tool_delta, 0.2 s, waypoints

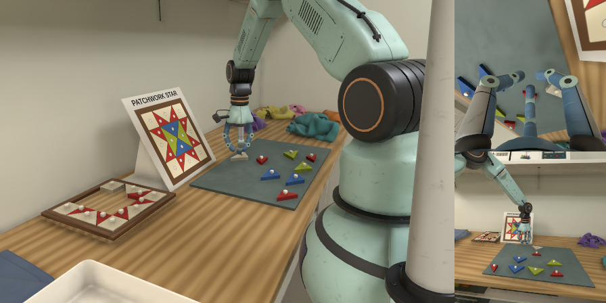R 41 337 1010, 0 100 -1, -9 1 100, 22, tips 0 -19 146, 17 9 146, -16 10 147. Base. Camera 419, 0 33 95, 100 -1 0

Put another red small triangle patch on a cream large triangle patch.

R451537501499500514501t500501500i500500500m500500500
